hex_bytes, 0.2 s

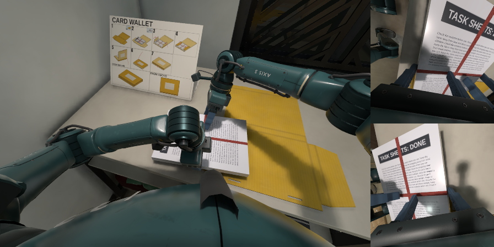R 78 430 388, -25 94 -23, 13 27 96, 75. L 42 434 248, 21 95 23, 14 -27 95, 75. Base. Head 9 49. Camera 486, 0 76 65, 100 0 0

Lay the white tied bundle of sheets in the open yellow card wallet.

8008008008008008005E48008008008008008005CD7FF7BD7F2800800
